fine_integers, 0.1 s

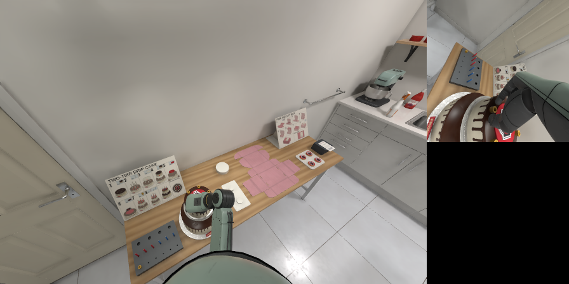R 440 178 1034, 34 6 -94, -19 98 0, 15, tips 20 32 149, 20 80 150, 8 52 88, -13 49 80. Base. Head 13 42. Camera 112 19 1816, 72 17 -67, 22 -97 0
44021,17793,103405,-2726,27811,443,1453,1952,3247,14869,2018,7986,15012,838,5236,8763,-1335,4859,7951,0,0,0,2243,7338

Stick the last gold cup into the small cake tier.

44024,17795,104098,-2726,27809,444,1421,1952,3263,14869,1980,7938,15005,737,5236,8902,-1333,4862,7969,-15,-1,-1,2233,7342
